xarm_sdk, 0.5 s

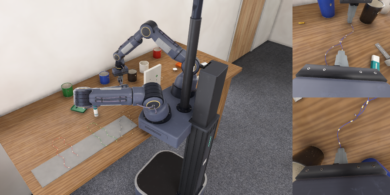R 556 -82 15, -1 1 -100, 42 91 0, 0. L 429 57 27, 58 -44 -69, -61 -79 0, 0. Base. Camera -504 991 1011, 48 -63 -61, -79 -61 1
right.set_servo_cartesian([556.4, -82.0, 14.9, 179.9, -0.6, 155.4])
right.set_gripper_position(0)
left.set_servo_cartesian([428.8, 56.6, 27.1, -179.8, -46.7, -37.9])
left.set_gripper_position(0)
base.move(0.0, 0.0, 0.0)

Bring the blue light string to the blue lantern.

right.set_servo_cartesian([557.2, -80.7, 14.5, 179.9, -0.6, 164.1])
right.set_gripper_position(2)
left.set_servo_cartesian([434.2, 63.6, 52.9, -179.8, -46.7, -37.8])
base.move(0.1, 0.1, 0.0)
